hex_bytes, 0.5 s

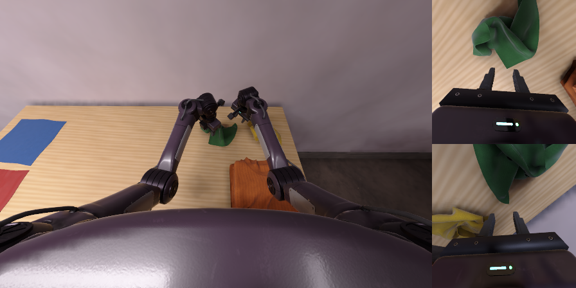R 131 602 541, 0 95 30, -73 -20 65, 40. L -32 602 452, 0 99 13, 69 9 -71, 40. Base. Head 0 58. Camera 1504, 0 85 53, 100 0 0

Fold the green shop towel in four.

88F85A9B48C18BD3FF8AE80A8679B675A76D94EA2E800800800800800
